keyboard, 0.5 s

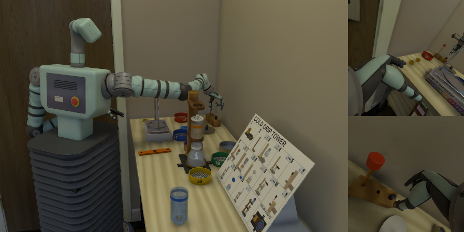R 255 661 1911, 0 100 0, 100 0 2, 33, tips 13 8 105, 13 70 105, 5 37 63. L -322 694 1861, 87 39 -30, -28 -11 -95, 81, tips 13 10 103, 18 -89 104, 3 -90 105. Base. Camera 1570, 0 35 94, 100 0 0

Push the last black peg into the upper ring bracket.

R> d1 f41 x11 thumb 0 8 0 index 0 -9 0
